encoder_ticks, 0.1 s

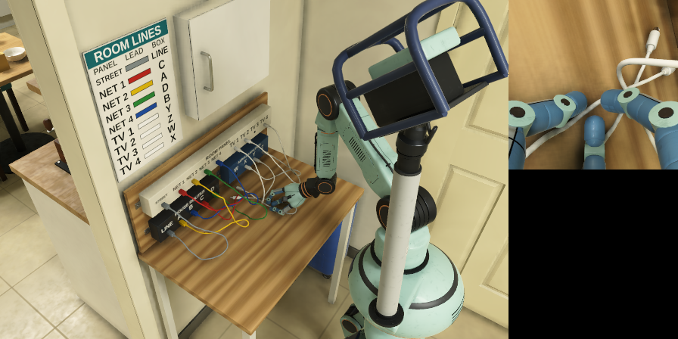R joints 25 50 127 -48 -54 63, 476 -77 18, 70 31 -64, 62 -71 34, 14, tips 0 -15 146, 14 8 147, -12 9 146. Torso joints 300. Base. Camera -186 913 1200, 46 -61 -64, -80 -60 -1
2331,2622,3490,1500,1437,2768,14,0,-15,146,14,8,147,-12,9,146,300,0,0,2048

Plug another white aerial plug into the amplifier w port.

2330,2626,3487,1502,1438,2766,5,0,-11,147,9,5,147,-9,6,147,300,0,0,2048
